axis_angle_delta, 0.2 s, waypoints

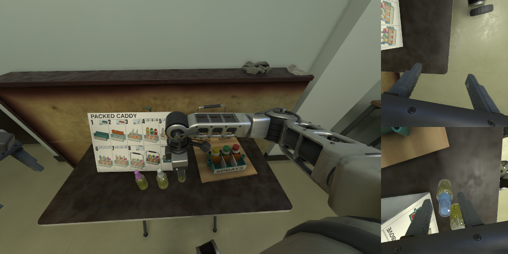R 379 -78 94, 0 0 -100, -98 22 0, 44. L 370 301 241, 0 0 -100, -90 44 0, 75. Base. Head -19 41. Camera 120 -27 526, 71 -25 -66, -33 -95 0

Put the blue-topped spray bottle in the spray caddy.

right position: -0.1 0.0 -0.3; rotation: 0.87 -0.46 -0.19 0.1
base: 0.0 0.0 0.0
